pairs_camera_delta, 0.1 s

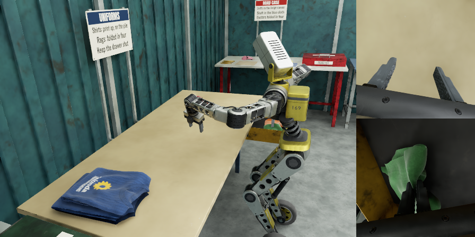R 726 56 2197, -15 99 -8, 38 13 92, 5. L 104 52 1657, 17 69 70, 74 38 -55, 70. Base. Camera 1620, -5 -93 -37

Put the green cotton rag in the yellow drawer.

R: position x=+6 y=+9 z=+16 rotation rx=+2.4 ry=+0.3 rz=-1.2 grip=+2 | L: position x=+0 y=+0 z=+0 | base forward=+0 left=+0 turn_left=+0.0
